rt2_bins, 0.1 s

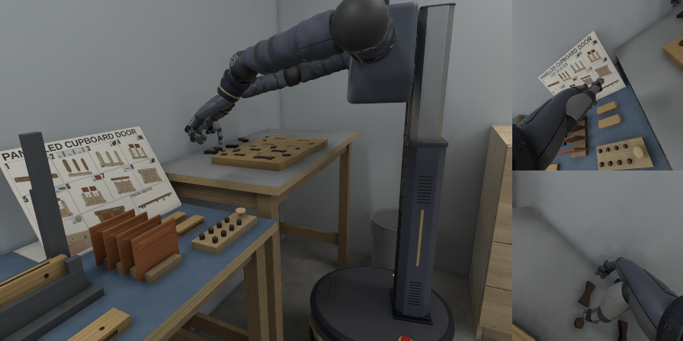R 688 -43 896, 2 0 -100, 100 -4 2, 73, tips 14 3 125, 23 91 126, 6 91 125, -10 40 66, -22 39 60. L 467 385 973, 0 0 -100, -100 0 0, 0, tips 64 -96 80, 23 -81 105, 5 -84 111, -13 -78 106, -32 -69 91. Base. Camera 92 1173 1133, 30 -91 -27, -95 -30 -5

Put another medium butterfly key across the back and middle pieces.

0 129 127 127 128 127 128 62 128 128 128 128 128 128 128 128 128 128 128 128 128 128 128 128 128 128 128 128 128 255 128 128 128 128 128 128 128 128 128 128 128 128 128 128 128 128 128 128
